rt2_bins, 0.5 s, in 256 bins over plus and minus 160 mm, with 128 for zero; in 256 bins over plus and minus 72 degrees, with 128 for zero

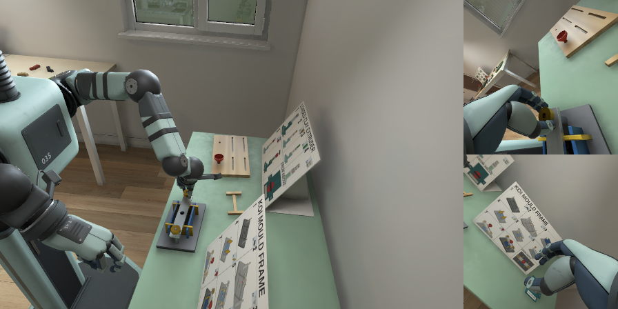R 405 -299 329, 1 0 -100, 100 -1 1, 34, tips 12 16 104, 20 63 105, 5 63 105, -8 34 55. L 453 132 88, 0 -3 -100, 50 -87 3, 23, tips 12 -21 105, 18 -55 106, 4 -56 107, -8 -34 56. Base. Camera 637 -561 792, -5 80 -60, 99 10 6

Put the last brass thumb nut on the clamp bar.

0 128 128 128 128 128 128 146 128 128 128 128 128 128 128 128 128 128 128 128 129 127 128 132 128 59 233 128 126 127 128 128 128 128 128 128 128 128 128 128 128 128
